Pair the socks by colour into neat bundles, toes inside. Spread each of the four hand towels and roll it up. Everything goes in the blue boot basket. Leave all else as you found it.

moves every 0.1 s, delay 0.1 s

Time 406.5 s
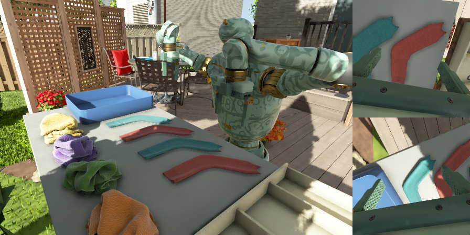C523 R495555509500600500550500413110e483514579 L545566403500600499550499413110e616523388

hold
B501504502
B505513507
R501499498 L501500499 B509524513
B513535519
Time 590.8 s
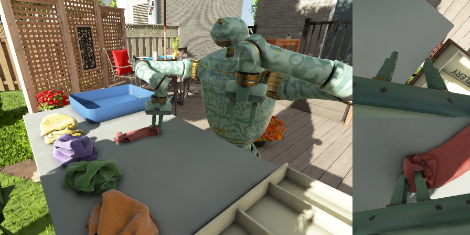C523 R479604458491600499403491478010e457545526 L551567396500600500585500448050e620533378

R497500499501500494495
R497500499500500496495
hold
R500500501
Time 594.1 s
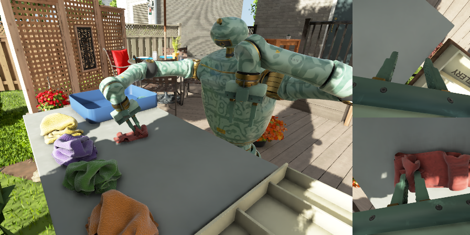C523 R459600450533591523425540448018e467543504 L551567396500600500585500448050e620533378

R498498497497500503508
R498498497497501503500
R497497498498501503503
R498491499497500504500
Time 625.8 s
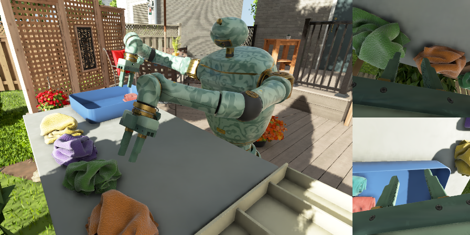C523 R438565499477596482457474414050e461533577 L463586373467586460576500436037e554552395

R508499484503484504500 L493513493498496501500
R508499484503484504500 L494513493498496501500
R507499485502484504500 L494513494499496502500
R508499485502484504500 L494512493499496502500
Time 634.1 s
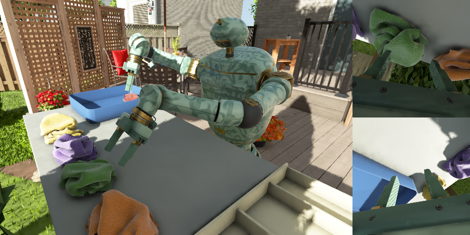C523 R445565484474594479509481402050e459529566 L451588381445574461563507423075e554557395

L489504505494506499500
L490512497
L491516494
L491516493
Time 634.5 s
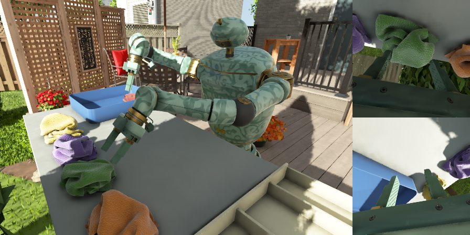C523 R445565484474594479509481402050e459529566 L446591381443572460558500418075e550559399

L491516493
L492515494
L495509497
L499502499
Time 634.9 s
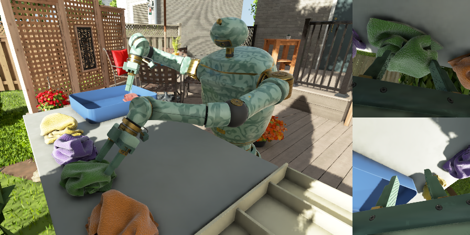C523 R445565484474594479509481402050e459529566 L443598379443572460558500419075e547561403

hold
L501499500
L500500500500500500485
L500501500
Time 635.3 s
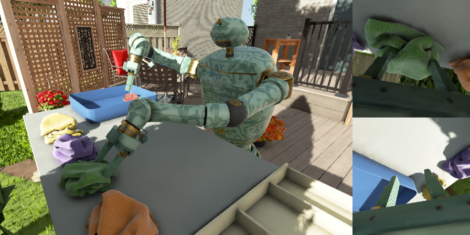C523 R445565484474594479509481402050e459529566 L442598379443572460558500419074e547561403

L499501499500500500490
L499501498500499500490
L498501499500499500490
L498502499500500500490
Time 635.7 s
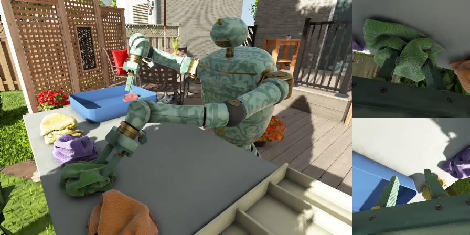C523 R445565484474594479509481402050e459529566 L442599378444572459559500419041e546561404

L499502499500500500490
hold
L500500500500500500497
L500499500500500500490
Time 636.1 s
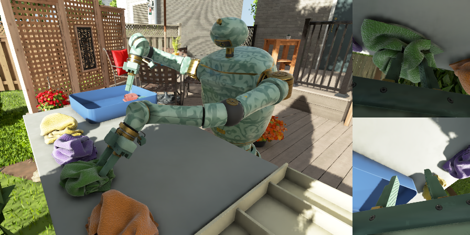C523 R445565484474594479509481402050e459529566 L441600378444572459559500419029e545561405

L501499500500500500490
L501499500500500500492
hold
L500499501500500500492
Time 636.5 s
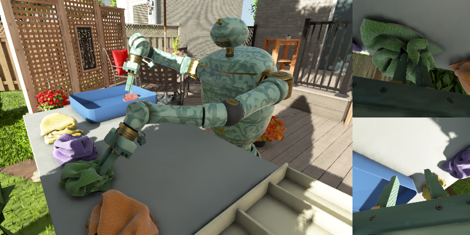C523 R445565484474594479509481402050e459529566 L441600377444572460559500419016e545561405

L500499501500500500492
L501499500500500500494
L501499500500500500494
L501500500500500500494
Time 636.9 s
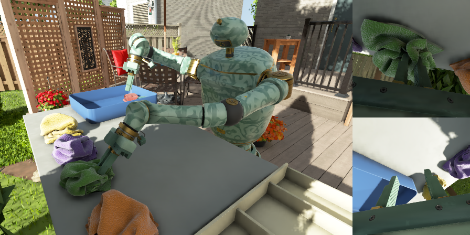C523 R445565484474594479509481402050e459529566 L441600377444572459559500419011e545561405

L500500500500500500494
L500499500500500500495
hold
L501499501
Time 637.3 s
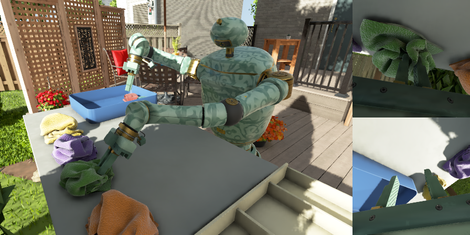C523 R445565484474594479509481402050e459529566 L441600377444572459559500419011e545561405

hold
hold
hold
R502500499498503497503 L504485502499500502500
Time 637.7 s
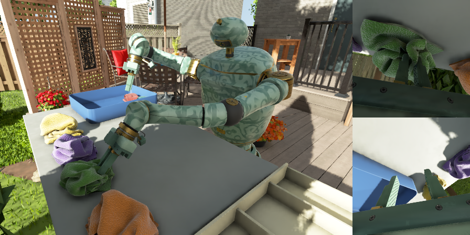C523 R445565484474594479509481402050e459529566 L441600378444572459559500419011e545561405

R504500498496506494505 L508470505497501504500
R505499498496508492500 L510464506497501504500e514488482
R505499498496508492503 L510464506497500504500e512486485
R504499497496508492500 L509464506497500504500
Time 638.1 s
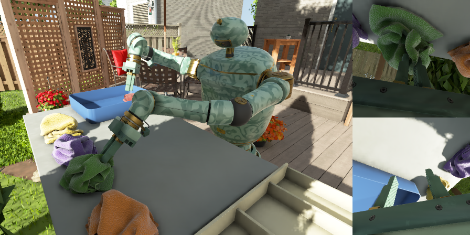C523 R447565483482595476496475403058e458531567 L445586379440567457558500419011e551557398

R504500497496508492500 L509464506497501503500
R505500497496508492500 L510465506498501503500
R504499497496507492500 L511464506498500504500
R506500495495507489500 L515464509497501505500
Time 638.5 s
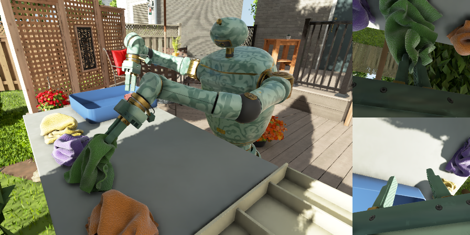C523 R448565482491596472481471406058e458533566 L449571382436562455558501418011e555552394

R508501493494508487503 L519464511496502505500
R509502493494508487500 L521464512496502505500e517486487
R509501492494508486500 L522464512496502505500
R509501492494508486500 L522464513496503505500
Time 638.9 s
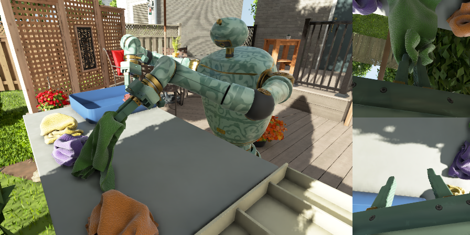C523 R452565478506593464463468412061e457537566 L458556387430554453555500417011e563547388

R509501491494508486500 L522463513496503505500
R508500492494507486500 L522464513497502505500
R508500492493507486500 L521463513497502505500
R509501492493508486500 L521464513496502505500
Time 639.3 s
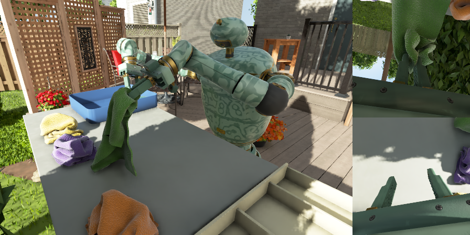C523 R455566474521586454447470421061e456543567 L467540392424546453552500415011e569542385

R509501492494508487500 L521465512496502505500
R508500492495506487500 L518471510497503504500
R508500492495504486500 L514477509499503503500
R508501492495503486500 L512480508499502503500
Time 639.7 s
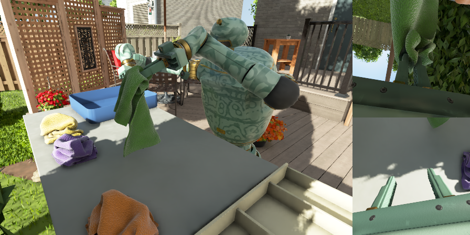C523 R459566471533577445434477428061e456548568 L475527396420539455549500413011e573537383

R508500492495503486500 L512481508498502502500
R509499492495503486500 L512480507498502502500
R509499492495504486500 L512480507499502503500e509489499
R508500492495504487500 L512481507499502503500
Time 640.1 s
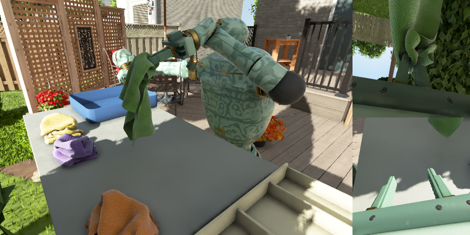C523 R462566467546564438427487433061e456553568 L480519399417535456547500412011e577533383

R507500493495503487500 L512481508498502502500
R507499492495503486500 L512481508498502502500
R507499492496503487500 L511482507499502502500
R505499496497502492500 L507489504
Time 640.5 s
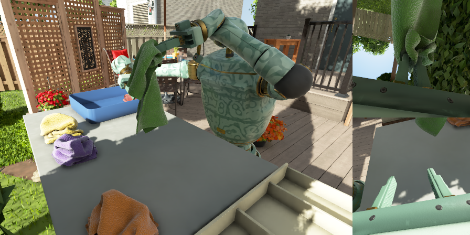C523 R465566464554549432422499437061e456558568 L485511403415531458545500410011e579529383

L503495502
hold
L500500500499500501500
hold
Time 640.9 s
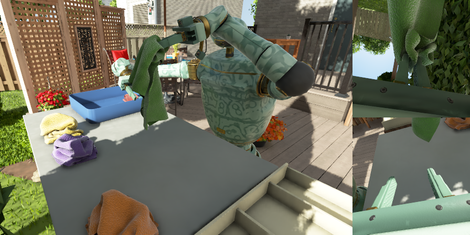C523 R466566463555547431422500438061e456559568 L485510403415531458544500410011e580529383

hold
L501499501
hold
hold
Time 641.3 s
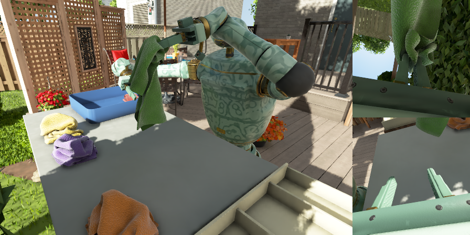C523 R466566463555547431422500438061e456558568 L485510403415530457545500410011e580529383

hold
hold
hold
hold
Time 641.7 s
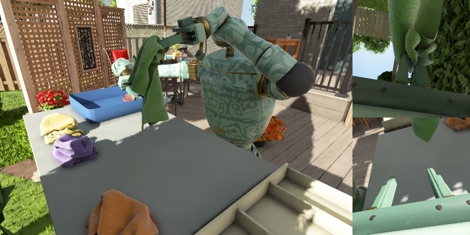C523 R466566463555547431422500438061e456558568 L485510403415530457545500410011e580529383

hold
hold
hold
hold
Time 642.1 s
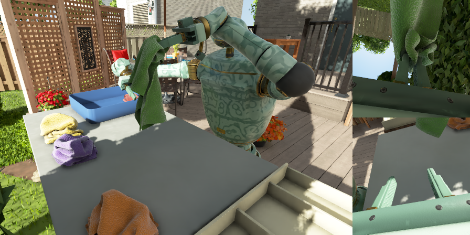C523 R466566463555547431422500438061e456558568 L485510403415530457545500410011e580529383

hold
hold
hold
hold
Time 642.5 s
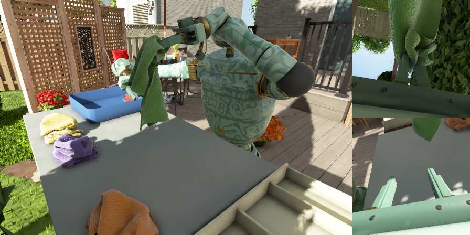C523 R466566463555547431422500438061e456558568 L485510403415530457545500410011e580529383

hold
hold
hold
hold
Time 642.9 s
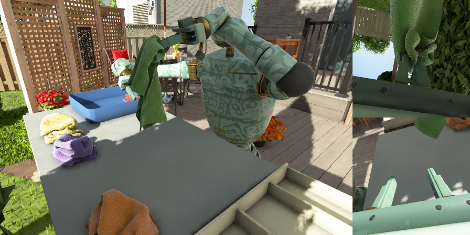C523 R466566463555547431422500438061e456558568 L485510403415530457545500410011e580529383

hold
hold
hold
hold
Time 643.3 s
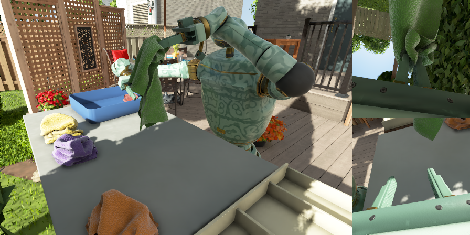C523 R466566463555547431422500438061e456558568 L485510403415530457545500410011e580529383

hold
hold
hold
hold
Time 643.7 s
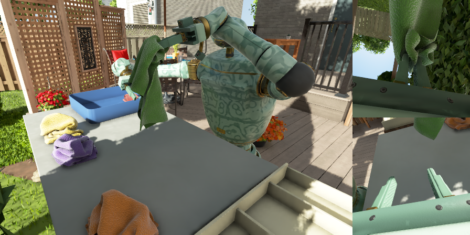C523 R466566463555547431422500438061e456558568 L485510403415530457545500410011e580529383

hold
hold
hold
hold
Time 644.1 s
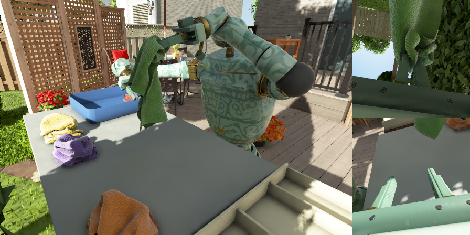C523 R466566463555547431422500438061e456558568 L485510403415530457545500410011e580529383

hold
hold
R502500496499500499500 L502497502500507500500
R503500492497500498500 L503495503500514500500
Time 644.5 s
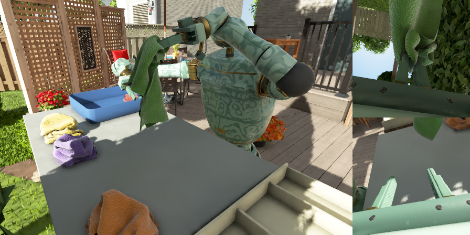C523 R466566463555546431422500438061e456559568 L486509403413530461541500409011e581530382

R503501490496500497500 L505494502500516500500
R503501490496500497500 L505494503500516500500
R503500491497500497500 L504495504500516500500
R503501491497500497500 L505494503500516500500
